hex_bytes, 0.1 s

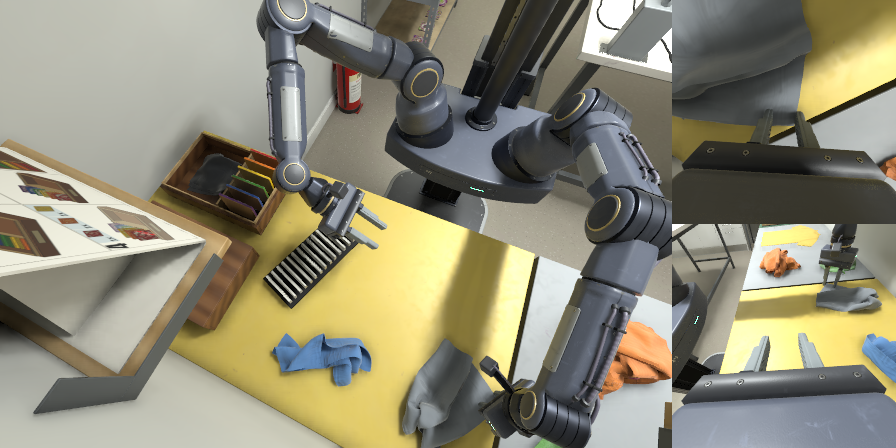R 63 643 268, 78 50 -37, -43 0 -90, 40. L 303 786 -65, 0 100 0, 86 0 51, 32. Base. Camera 801, -4 91 42, 100 4 0

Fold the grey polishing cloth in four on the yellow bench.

800800800800800800A1D80180080F800800800C90800800800
